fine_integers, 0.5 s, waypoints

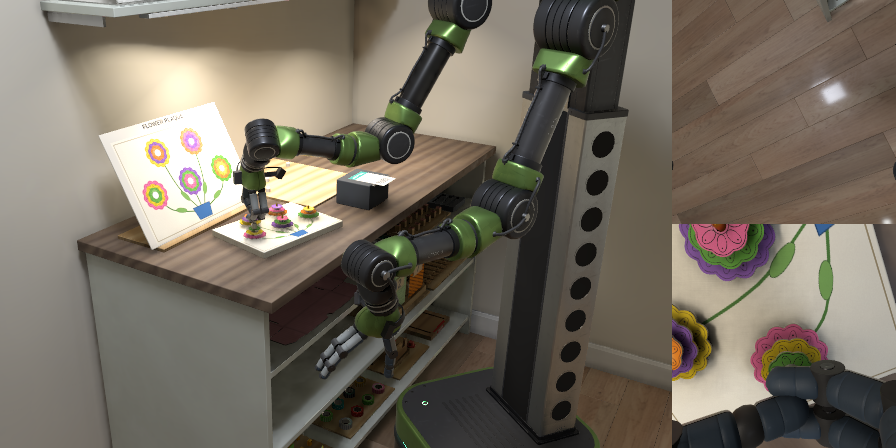R 620 -226 865, 0 0 -100, -13 99 0, 0, tips 0 3 122, 12 0 129, -12 0 129. L 565 327 765, 32 -11 -94, -95 -7 -31, 126, tips 0 75 145, 12 -74 147, -12 -74 147. Base. Camera 1011 1373 1538, -33 -86 -39, -94 35 1
61984,-22625,86504,-2103,31344,-5,0,0,303,12245,1152,17,12912,-1151,37,12896,56542,32656,76500,-21525,20356,-4716,12610,0,7518,14543,1151,-7409,14653,-1152,-7409,14653,0,0,0

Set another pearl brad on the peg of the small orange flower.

57229,-30390,89859,-1767,31358,-17,2268,0,-2048,12882,1151,1867,13144,-1151,1887,13128,56573,32654,76472,-21520,20354,-4706,12610,0,7519,14542,1151,-7410,14652,-1151,-7410,14652,-9,-3,-1
